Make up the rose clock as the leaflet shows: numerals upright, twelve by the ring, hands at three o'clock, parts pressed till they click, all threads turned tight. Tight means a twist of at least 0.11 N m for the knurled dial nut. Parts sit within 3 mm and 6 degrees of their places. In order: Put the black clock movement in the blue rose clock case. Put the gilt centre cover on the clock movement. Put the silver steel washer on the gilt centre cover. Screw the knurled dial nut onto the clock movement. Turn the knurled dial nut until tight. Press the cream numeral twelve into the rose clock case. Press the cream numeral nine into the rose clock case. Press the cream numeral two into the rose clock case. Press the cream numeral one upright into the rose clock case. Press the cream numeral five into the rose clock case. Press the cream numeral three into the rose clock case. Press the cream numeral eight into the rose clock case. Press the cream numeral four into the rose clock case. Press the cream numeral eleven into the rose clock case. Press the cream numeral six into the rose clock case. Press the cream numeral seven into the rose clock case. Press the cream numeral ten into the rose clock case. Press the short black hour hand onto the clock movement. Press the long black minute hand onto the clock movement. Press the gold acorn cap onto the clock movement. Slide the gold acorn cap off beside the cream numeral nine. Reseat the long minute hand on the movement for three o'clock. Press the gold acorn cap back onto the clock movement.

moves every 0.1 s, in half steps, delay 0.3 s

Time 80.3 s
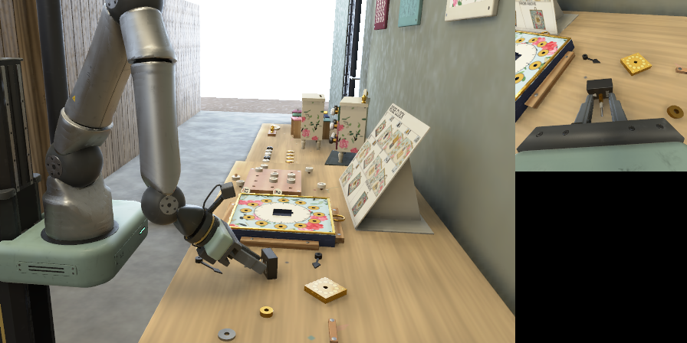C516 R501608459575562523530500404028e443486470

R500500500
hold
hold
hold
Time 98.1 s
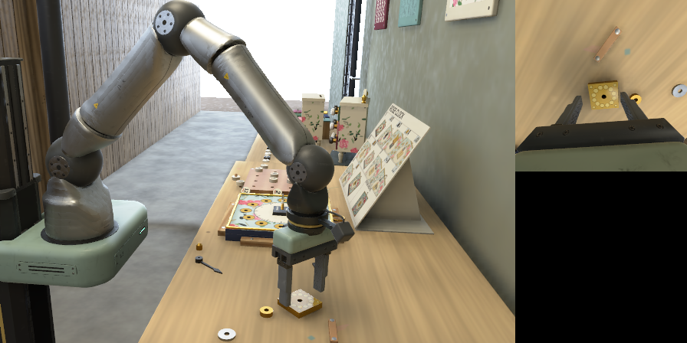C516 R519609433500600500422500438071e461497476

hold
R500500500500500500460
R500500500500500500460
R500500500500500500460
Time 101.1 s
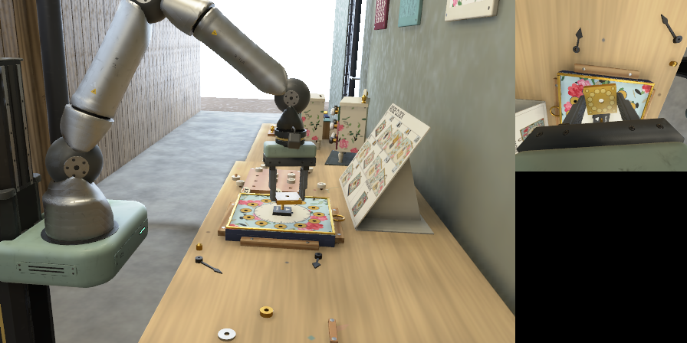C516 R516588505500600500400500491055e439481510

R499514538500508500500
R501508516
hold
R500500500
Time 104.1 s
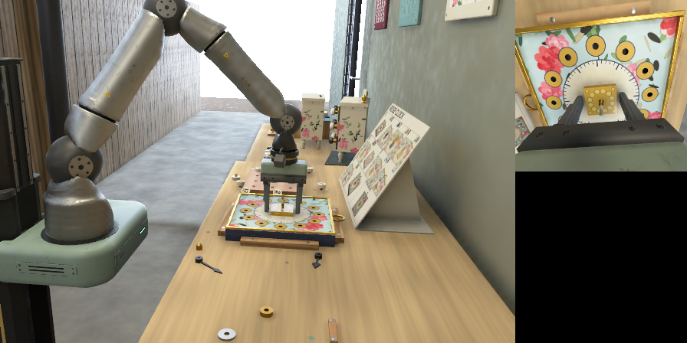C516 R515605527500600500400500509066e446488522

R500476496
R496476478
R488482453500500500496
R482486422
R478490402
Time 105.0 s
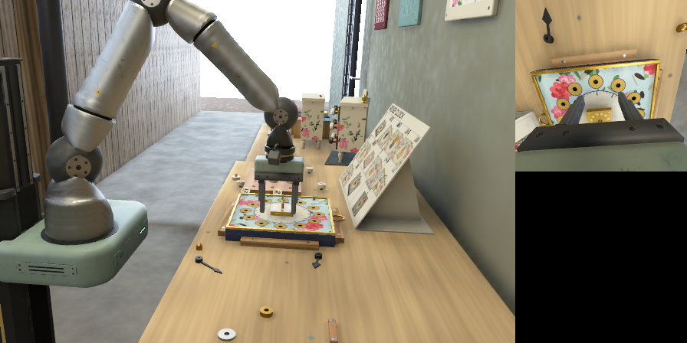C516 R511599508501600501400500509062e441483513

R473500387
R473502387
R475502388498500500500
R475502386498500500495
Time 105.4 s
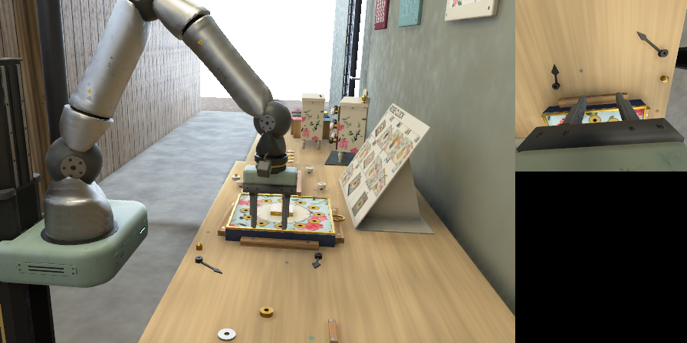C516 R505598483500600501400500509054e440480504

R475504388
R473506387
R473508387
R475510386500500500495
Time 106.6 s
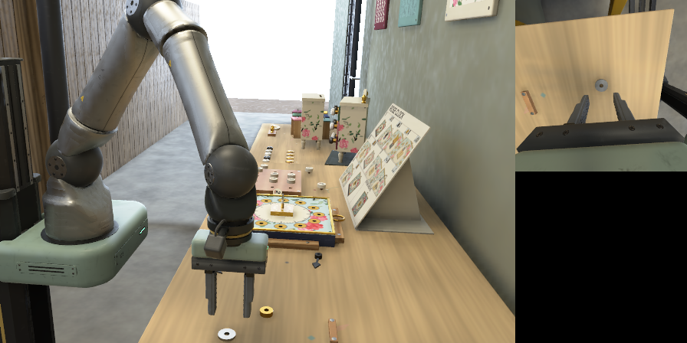C516 R488606412500600500400500509044e450489472

hold
hold
hold
hold
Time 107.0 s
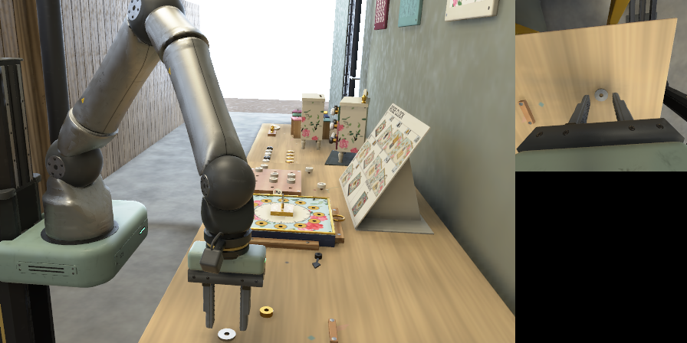C516 R488608409500600500400500509041e452492469

hold
R500508500
R498518500
R498522500
R500520498
hold
R500504500
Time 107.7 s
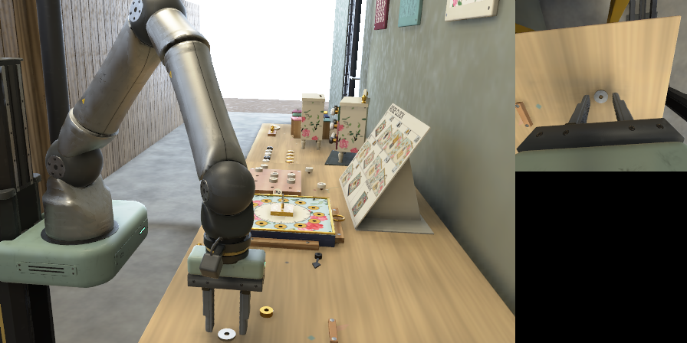C516 R488611409500600500400500509041e453492468

R500500502500500500460
hold
hold
hold
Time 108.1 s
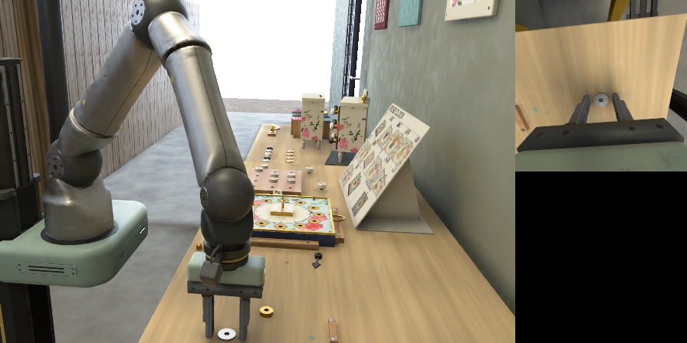C516 R488613409500600500400500509036e454494467

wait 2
R500486500
R501470506
R506452527
R512442551
R517442580
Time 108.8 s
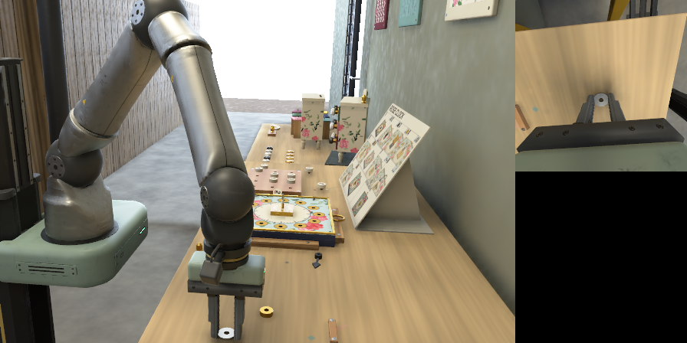C516 R488612409500600500400500509025e453493468

R522452596
R523462604
R525470608
R527476611500500500500
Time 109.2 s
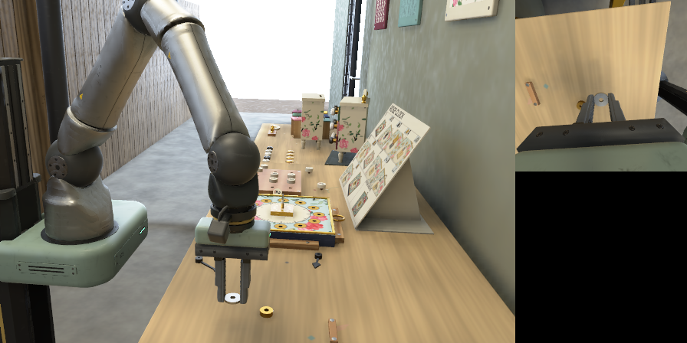C516 R490600420500600500400500509025e447486477

R527480611
R525484610
R525486612
R525488612
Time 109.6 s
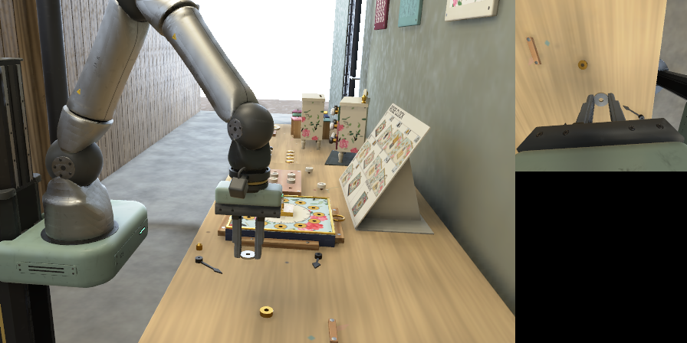C516 R496593444500600500400500509025e439480489

R527490611
R527492611
R527494613
R525498612
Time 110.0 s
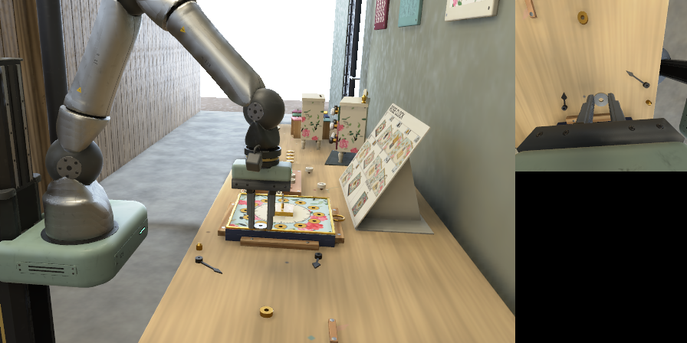C516 R501590468500600500400500509025e434478497

R525500612e509508541
R527500613
R525504610
R524506602
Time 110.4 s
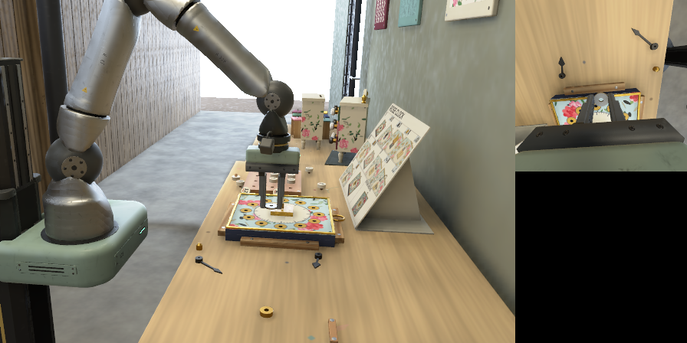C516 R507589493500600500400500509025e434478504

R521510590
R515512563
R509512537
hold
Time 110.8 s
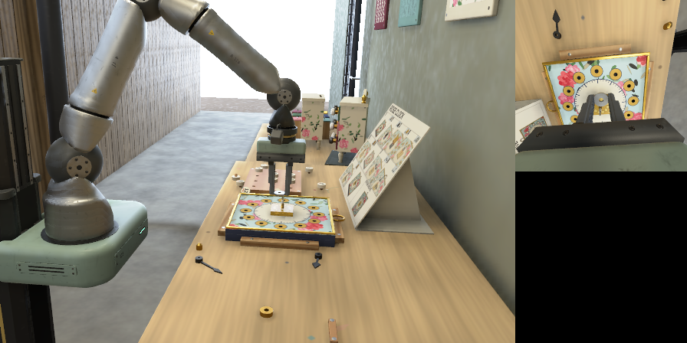C516 R513589517500600500400500509025e437481513

R502502504
hold
hold
hold
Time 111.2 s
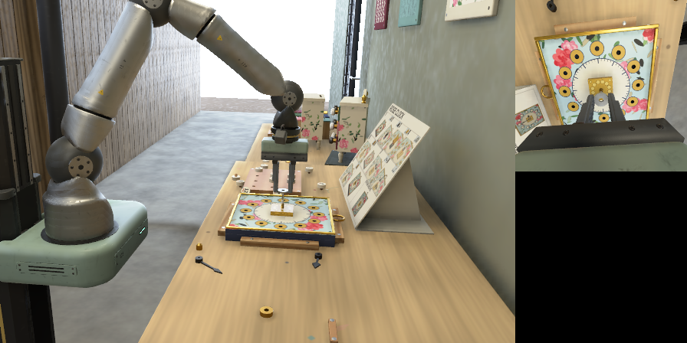C516 R515591527500600500400500509025e440483518

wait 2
R500510498
R498524498
R498534500
R500536500
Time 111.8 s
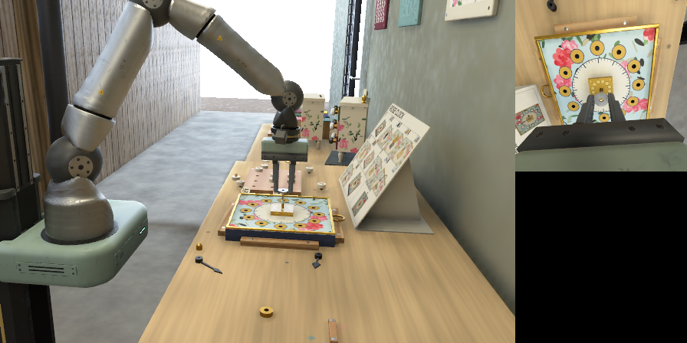C516 R515591527500600500400500509025e440483518

R500528500
R500518500
R500510500
hold
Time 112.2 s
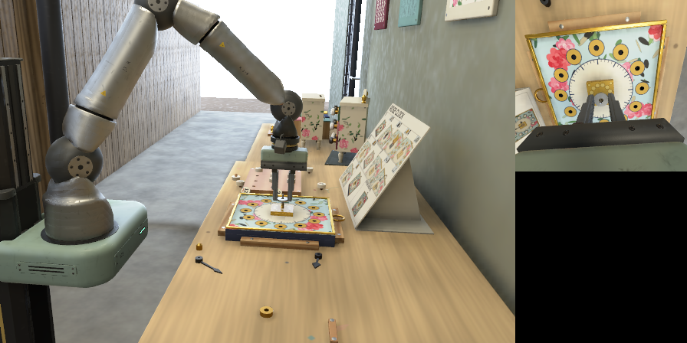C516 R515598526500600500400500509025e443485519

hold
hold
R500506500
R500512500
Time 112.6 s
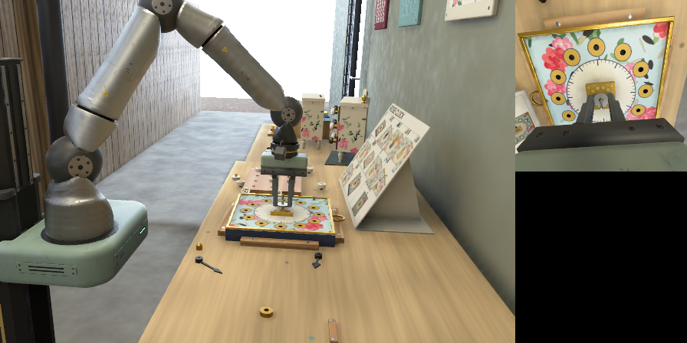C516 R515601526500600500400500509025e444486519

R500510500
hold
hold
R500500500500500500512
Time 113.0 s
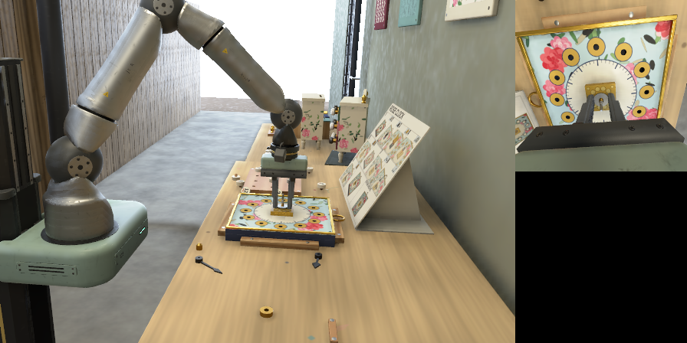C516 R515602526500600500400500509025e445486520

hold
hold
hold
R500494500
R500482500
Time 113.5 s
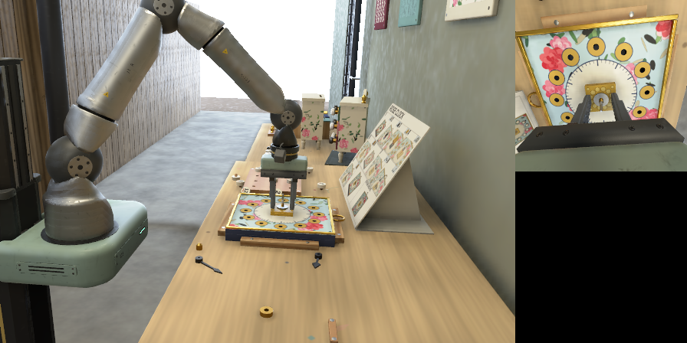C516 R515602526500600500400500509037e445486520

R499476488500490500500
R497478466500474500500
R493484437500454500500
R489488413500436500500
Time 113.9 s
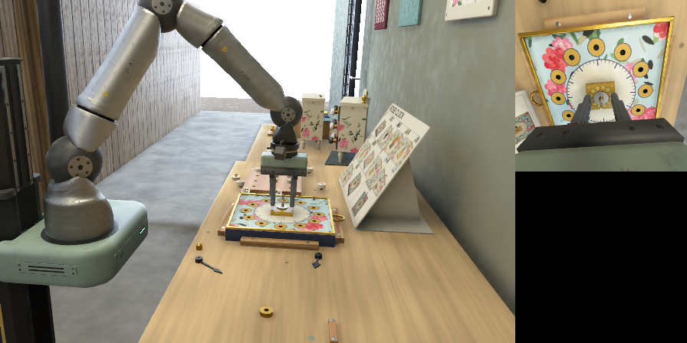C516 R515600526500600500400500508037e444486519

R489492397500424500500
R489494393500420500500
R489498391500418500500
R487500389500418500500
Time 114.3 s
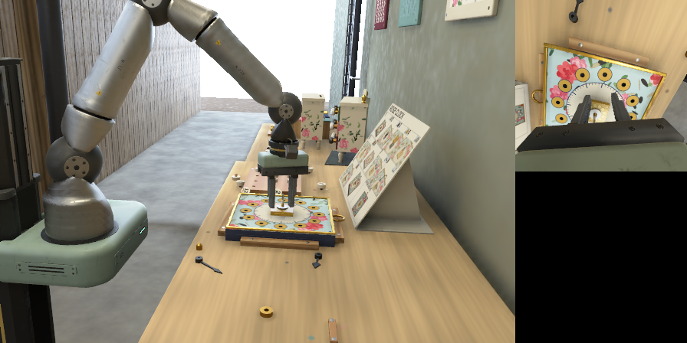C516 R513596511500600500405500469037e442483511

R489502391500418502500
R489502391498418502500
R489504391498418500500
R487506391500418500500
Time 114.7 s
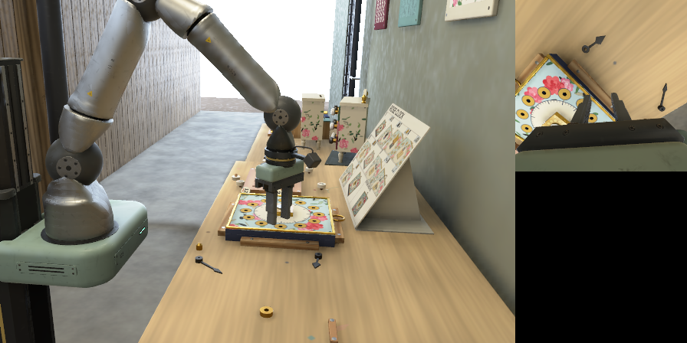C516 R510596487500600501440501420037e441481499

R487508391500416500500
R489512391500416500500
R489514391500418500500
R489518391500418500500
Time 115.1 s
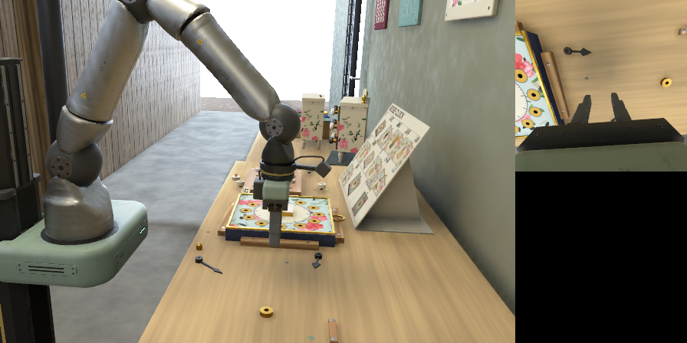C516 R508597462500600500498500400037e441481488

R489524395500422500500
R490532405500428500500
R492534429498446498500
R495530459498470498500
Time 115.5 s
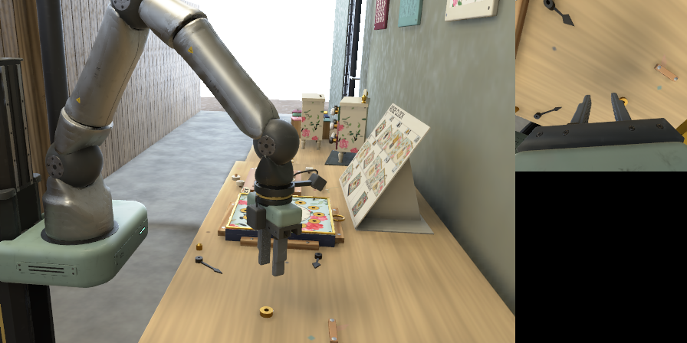C516 R505601438500600501557501418037e443485474

R497520484500486500500
R500510496
hold
hold
